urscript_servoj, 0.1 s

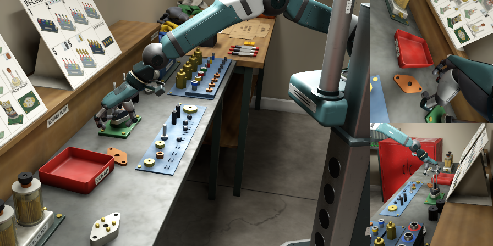R joints -88 60 62 19 -10, 74 748 890, 11 2 -99, -11 99 1, 37, tips 15 11 112, 16 82 114, 6 44 74. Torso joints 637. Base. Camera -1138 832 1472, 88 -21 -42, -22 -98 3
servoj([-1.5394, 1.0515, 1.0869, 0.3393, -0.1771])
rq_move(158)
set_thumb([0.015, 0.011, 0.112])
set_index([0.016, 0.082, 0.114])
set_middle([0.006, 0.044, 0.074])
set_torso([0.637])
set_base([0.000, 0.000, 0.0000])

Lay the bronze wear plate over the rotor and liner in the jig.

servoj([-1.5508, 1.1114, 1.0654, 0.2974, -0.2614])
rq_move(157)
set_index([0.016, 0.083, 0.114])
set_middle([0.007, 0.044, 0.075])
set_base([0.000, 0.000, -0.0001])
